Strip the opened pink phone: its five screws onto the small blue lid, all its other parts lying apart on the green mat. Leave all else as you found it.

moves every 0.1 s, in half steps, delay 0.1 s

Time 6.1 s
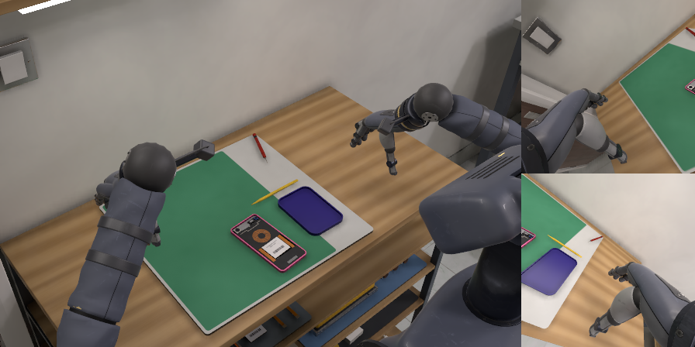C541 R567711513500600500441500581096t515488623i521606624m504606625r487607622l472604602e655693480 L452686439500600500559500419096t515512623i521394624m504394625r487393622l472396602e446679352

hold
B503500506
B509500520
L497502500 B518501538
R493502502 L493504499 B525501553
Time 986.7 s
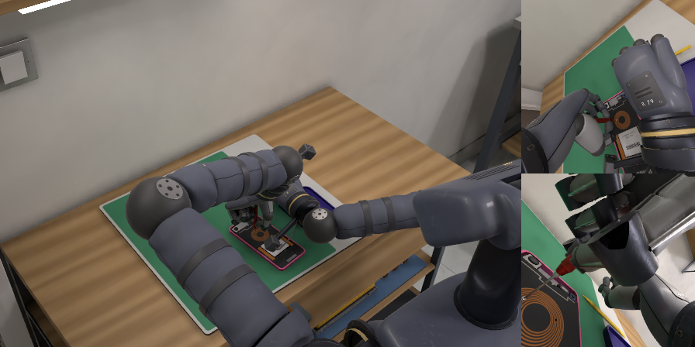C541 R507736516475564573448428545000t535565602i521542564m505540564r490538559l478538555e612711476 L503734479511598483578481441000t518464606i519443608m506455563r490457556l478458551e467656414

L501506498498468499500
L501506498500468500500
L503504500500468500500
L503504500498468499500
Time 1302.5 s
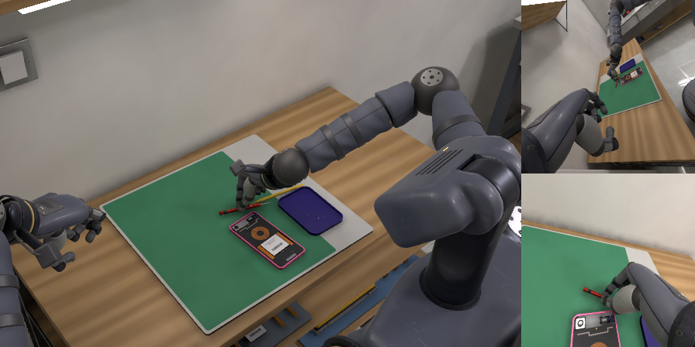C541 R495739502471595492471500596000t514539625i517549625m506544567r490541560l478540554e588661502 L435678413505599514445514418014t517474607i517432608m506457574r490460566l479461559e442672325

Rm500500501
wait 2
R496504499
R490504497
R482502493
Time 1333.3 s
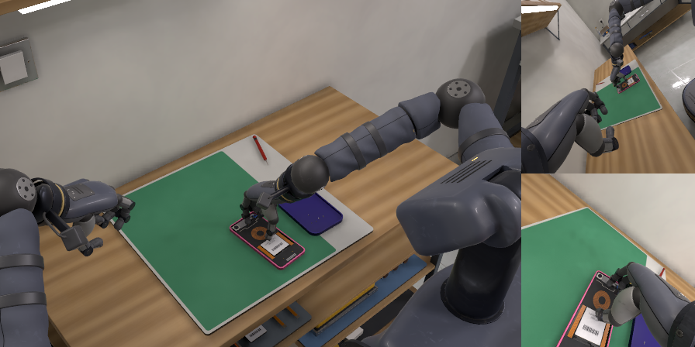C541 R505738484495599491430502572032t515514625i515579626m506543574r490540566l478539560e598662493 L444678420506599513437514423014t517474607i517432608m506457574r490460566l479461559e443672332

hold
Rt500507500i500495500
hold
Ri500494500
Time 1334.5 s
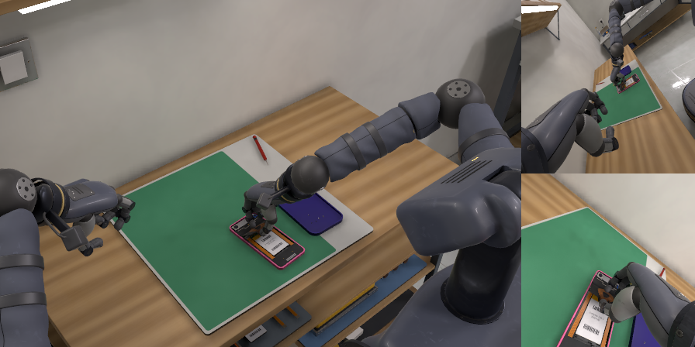C541 R505738484495599491430502572007t516531622i516562623m506543570r490540562l479539556e598662493 L444678420506599513437514423014t517474607i517432608m506457574r490460566l479461559e443672332

Rt500501501i500499501m500500497r500501498l500501499
Rt500503500i500498500m500501498
Rt500504500i500497500r499502499
Ri500496499l500501500
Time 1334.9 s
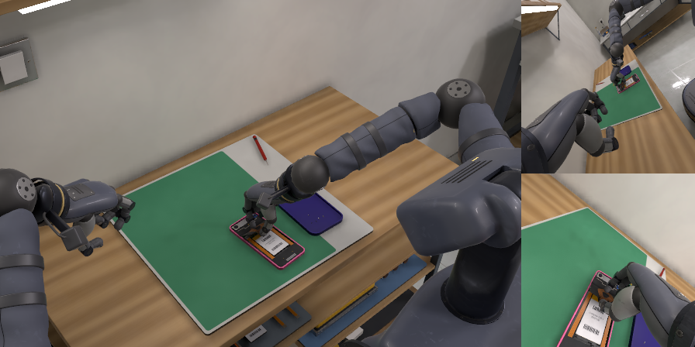C541 R505738484494599491430502572006t515531623i516562624m506544566r491541560l479540554e598662493 L444678420506599513437514423014t517474607i517432608m506457574r490460566l479461559e443672332

Rt500504499i500496499m500500501
Rt500505499i500495499
Ri500496499
hold
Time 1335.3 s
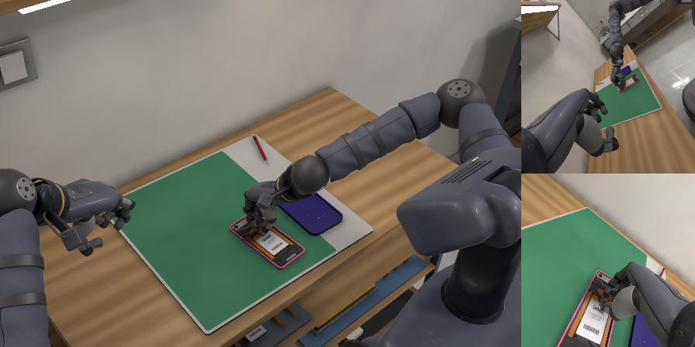C541 R505738484494599491430502572005t515532623i516560624m507544567r490542559l479541554e598662493 L444678420506599513437514423014t517474607i517432608m506457574r490460566l479461559e443672332

hold
hold
R500500500
hold
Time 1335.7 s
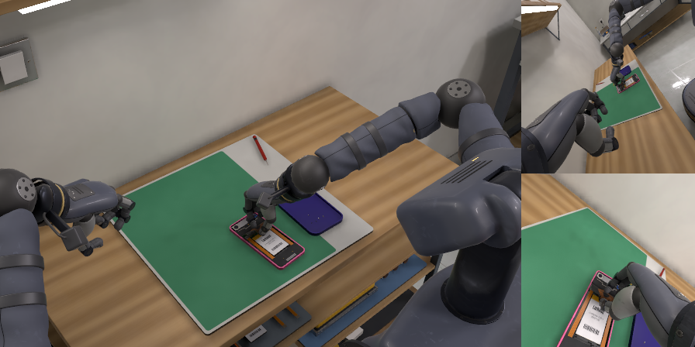C541 R505738484494599491430502572004t515533623i516560624m507544567r490542559l479541554e598662493 L444678420506599513437514423014t517474607i517432608m506457574r490460566l479461559e443672332

R500500500i501496499
R500498500
hold
R500498500
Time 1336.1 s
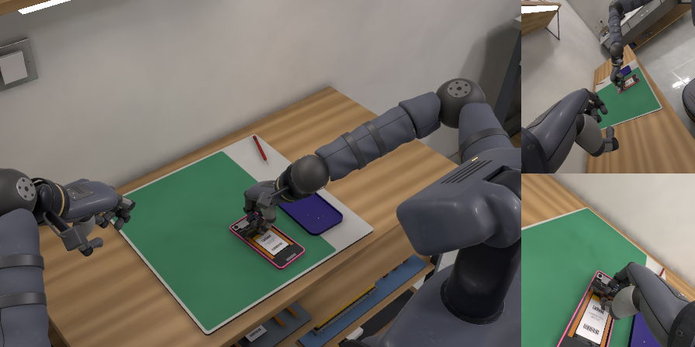C541 R505738484495599491430502572001t515535623i516558624m507544567r490542559l479541554e598662493 L444678420506599513437514423014t517474607i517432608m506457574r490460566l479461559e443672332

Rt500503500i500498500
R500498500
Rt500503499
Rt500503499i500497499
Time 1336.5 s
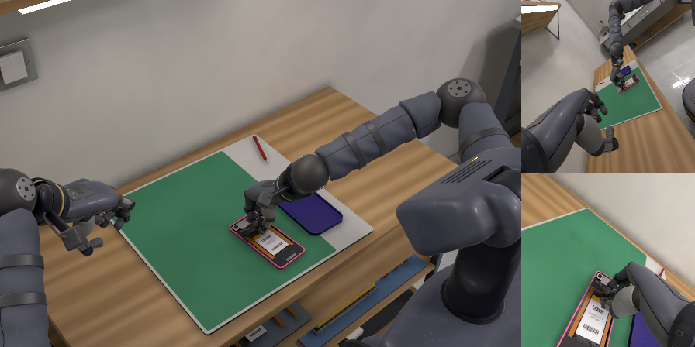C541 R505737484495599491430502572000t516536623i516557624m507544567r490542559l479541554e598662493 L444678420506599513437514423014t517474607i517432608m506457574r490460566l479461559e443672332

Rt500504499i500496499
Rt500504499i501495499m500500499r500500499l500500499
Rt500505499i501495499m500501498r500501498l500500498
Rt500506498i501494498m500500497
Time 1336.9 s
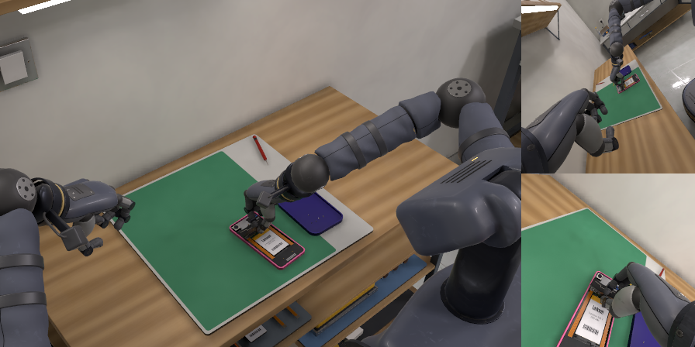C541 R505737484495599491430502572000t516539623i517555624m507544567r490542559l478541554e598662493 L444678420506599513437514423014t517474607i517432608m506457574r490460566l479461559e443672332

Rm500500497r500501498l500501498
Ri501494498m500500498
R500498500
R500496500m500501499r500501499
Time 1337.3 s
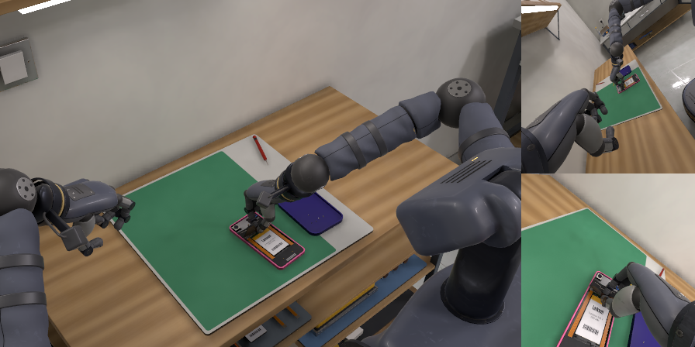C541 R505737484495599491430502572000t515540622i517554624m507544564r490543557l478542551e598662493 L444678420506599513437514423014t517474607i517432608m506457574r490460566l479461559e443672332

R500490500t501505499e500488497
R502486501
R501482498
R500474500t501506498i501493498
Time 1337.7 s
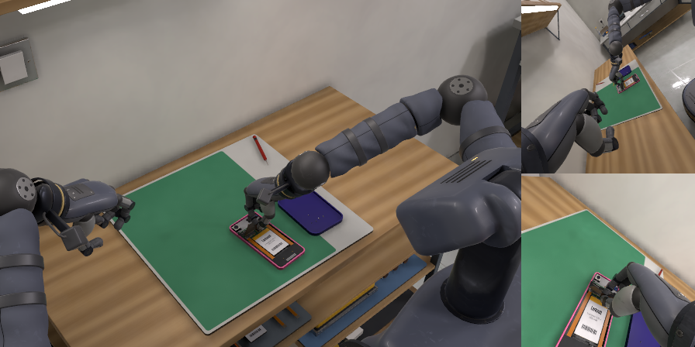C541 R505735484495599491430502572000t516540623i517554624m507545563r490543556l478542551e598660493 L444678420506599513437514423014t517474607i517432608m506457574r490460566l479461559e443672332

R500466500
R500462500
R500470500t501506498
Ri501493497
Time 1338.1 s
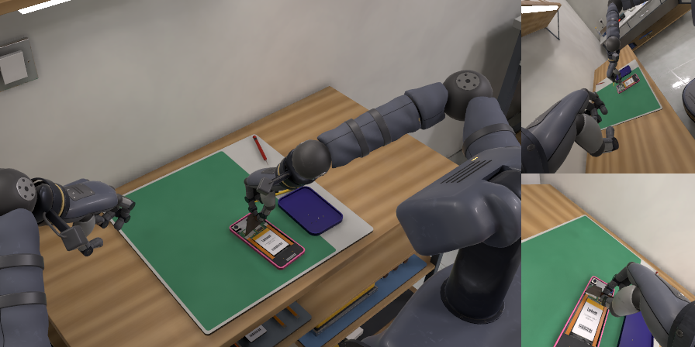C541 R505728484494599491430502572000t516540623i517553624m507545563r490543556l478542551e599657492 L444678420506599513437514423014t517474607i517432608m506457574r490460566l479461559e443672332

hold
hold
hold
R465500479e459494490
R427500460e420494478
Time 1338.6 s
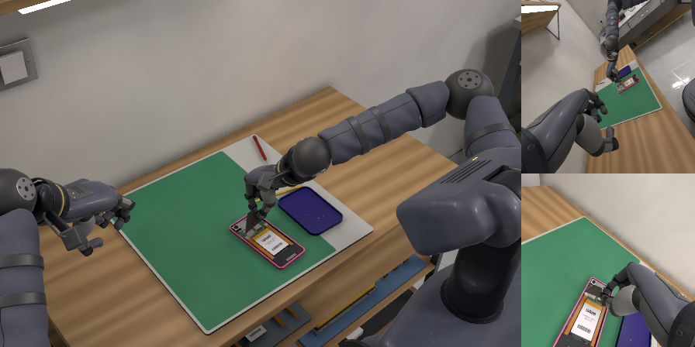C541 R505727484495599491430502572000t516540623i517553624m507545563r490543556l478542551e600656492 L444678420506599513437514423014t517474607i517432608m506457574r490460566l479461559e443672332

R410500452e406502472
R415502453e413508470
R435516462e431514474
R460534472e450522482
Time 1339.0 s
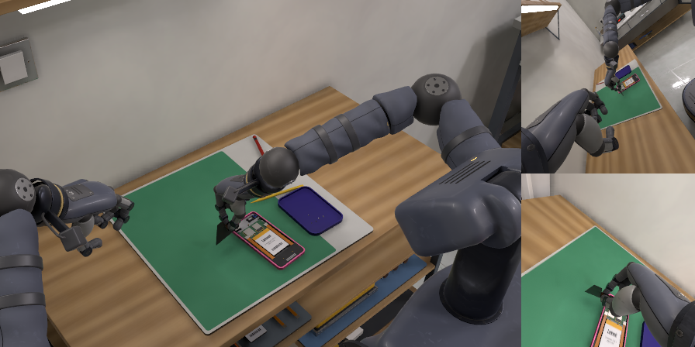C541 R487727475495599491430503572000t516540623i517553624m507545563r490543556l478542551e582656487 L444678420506599513437514423014t517474607i517432608m506457574r490460566l479461559e443672332

R487540479e472522493
R508536481e493518502
R516526484e502510504
R516520487e503504503
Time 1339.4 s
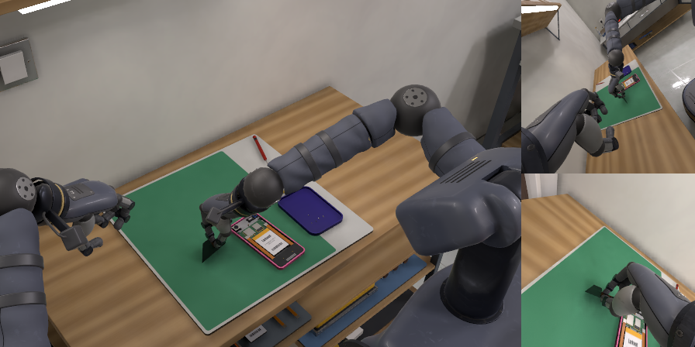C541 R483735469495599491430502572000t516540623i517553624m507545563r490543556l478542551e575660484 L444678420506599513437514423014t517474607i517432608m506457574r490460566l479461559e443672332

R510518490
R507512495
hold
hold
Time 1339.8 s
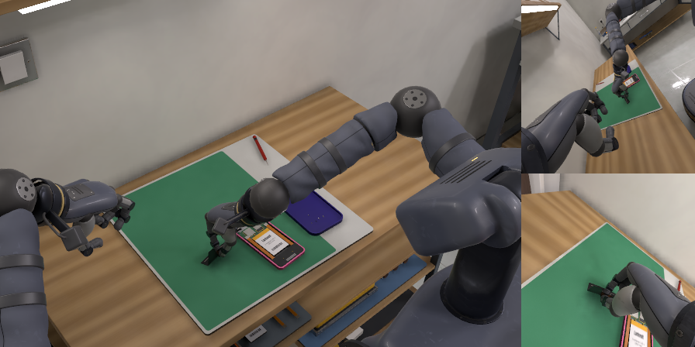C541 R485738467494599491430502572000t516540623i517553624m507545563r490543556l478542551e575661485 L444678420506599513437514423014t517474607i517432608m506457574r490460566l479461559e443672332

R501500498
hold
Rt501505499i500496499
Rt500502500i500499500
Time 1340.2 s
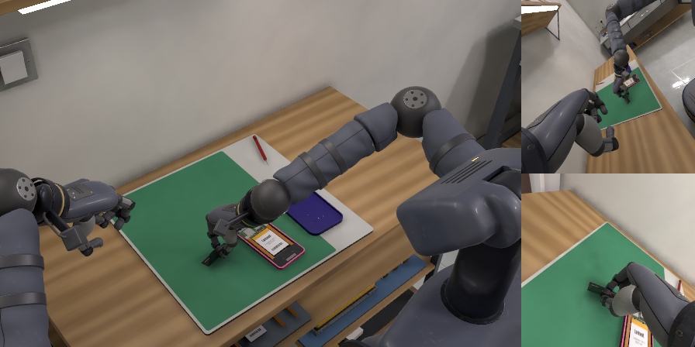C541 R486738467495599491430502572000t516540623i517553624m507545563r490543556l478542551e575661485 L444678420506599513437514423014t517474607i517432608m506457574r490460566l479461559e443672332

Rt500499500i500501500
Rt500498500i500502500
Rt500497499i500503499
Rt501496500i500504500
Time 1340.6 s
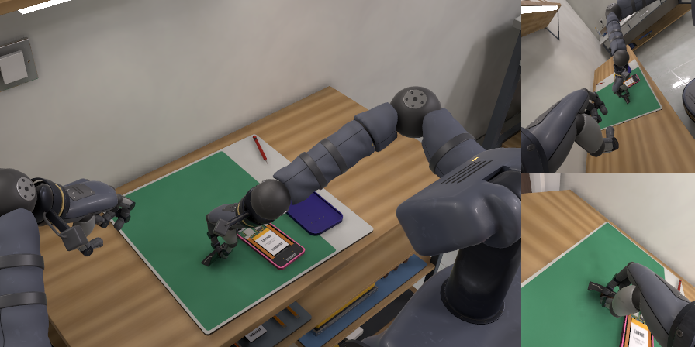C541 R486738467495599491430502572000t515538624i517554624m507545563r490543556l478542551e575661485 L444678420506599513437514423014t517474607i517432608m506457574r490460566l479461559e443672332

Rt500486500i499515501m500498503r500498503l501498502
Rt500476500i499526501m500499503r500499503l500499502
Rt499479500i498520501m500499507r500498506l501498505
Rt500489500i499510500m500500506r500499503l500500504
